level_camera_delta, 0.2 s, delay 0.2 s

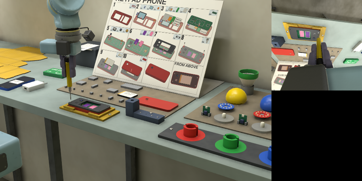R -184 317 1040, -1 100 -1, -96 0 29, 12. Base. Camera 421, -1 34 94, 100 2 0

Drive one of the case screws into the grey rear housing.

R499499506500399501488 B500500500
